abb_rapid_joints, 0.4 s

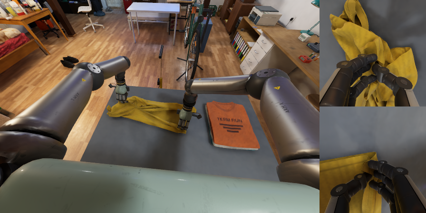R joints 85 17 -124 77 -63 27 -19, 453 -118 40, -42 7 -90, -89 16 43, 0, tips 0 -10 144, 23 0 144, 0 8 147, -23 -3 145. L joints 84 12 -135 31 -74 39 -79, 615 322 76, -26 5 -97, 95 -17 -26, 0, tips 0 7 144, 23 -1 144, 0 -11 148, -23 3 145. Torso joints 800. Base. Head 5 55. Camera 129 7 735, 57 5 -82, 9 -100 0
T_ROB_R: MoveAbsJ [85.4,16.7,-123.8,77.3,-62.7,26.8,-19.3], vmax, fine, tool0;
T_ROB_R: g_MoveTo 0.5;
T_ROB_R: Set_thumb [0.0,-10.3,143.8];
T_ROB_R: Set_index [23.0,0.0,144.2];
T_ROB_R: Set_middle [0.0,7.9,147.3];
T_ROB_R: Set_ring [-23.0,-2.6,144.5];
T_ROB_L: MoveAbsJ [83.8,12.3,-135.1,30.7,-74.0,38.6,-79.3], vmax, fine, tool0;
T_ROB_L: g_MoveTo 0.2;
T_ROB_L: Set_thumb [0.0,6.9,143.9];
T_ROB_L: Set_index [23.0,-0.7,143.9];
T_ROB_L: Set_middle [0.0,-11.0,147.9];
T_ROB_L: Set_ring [-23.0,3.1,144.5];
Set_torso [799.7];
Set_base [0.0,0.0,0.0];
Set_head [5.0,54.9];

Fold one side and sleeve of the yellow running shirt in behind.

T_ROB_R: MoveAbsJ [85.7,16.1,-124.0,75.7,-63.1,27.9,-20.3], vmax, fine, tool0;
T_ROB_R: g_MoveTo 50.3;
T_ROB_R: Set_thumb [0.0,-35.0,145.0];
T_ROB_R: Set_index [23.0,32.6,146.9];
T_ROB_R: Set_middle [0.0,33.1,146.6];
T_ROB_R: Set_ring [-23.0,32.4,146.7];
T_ROB_L: MoveAbsJ [83.0,9.8,-139.8,26.9,-72.8,43.6,-79.4], vmax, fine, tool0;
T_ROB_L: g_MoveTo 50.9;
T_ROB_L: Set_thumb [0.0,35.2,144.9];
T_ROB_L: Set_index [23.0,-33.1,146.5];
T_ROB_L: Set_middle [0.0,-34.0,146.3];
T_ROB_L: Set_ring [-23.0,-30.7,146.6];
